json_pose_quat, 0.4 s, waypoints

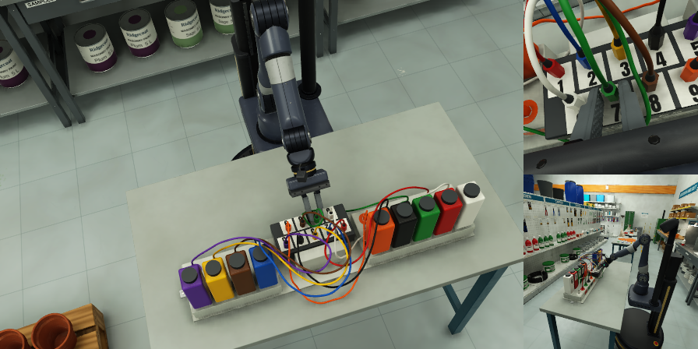R 533 -20 112, 72 0 -69, 0 -100 1, 20. Base. Camera 1222 -237 1443, -55 7 -83, 27 96 -10
{"arm": {"position": [0.533, -0.020, 0.112], "rotation": [0.004, 0.920, 0.004, 0.391], "gripper": 0.020}, "base": [0.000, 0.000, 0.000]}

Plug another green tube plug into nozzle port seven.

{"arm": {"position": [0.531, -0.020, 0.114], "rotation": [0.005, 0.922, 0.005, 0.388], "gripper": 0.030}}
